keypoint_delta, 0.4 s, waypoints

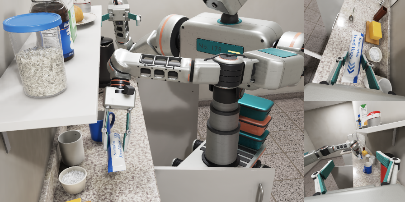R -147 352 1337, 8 7 -99, -100 -2 -9, 144. L -134 606 841, -9 81 -58, -96 -22 -16, 49. Camera 711, -1 47 88, 100 3 0

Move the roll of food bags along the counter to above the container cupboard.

R500500500505500501496499500 L563447586471502528455498494
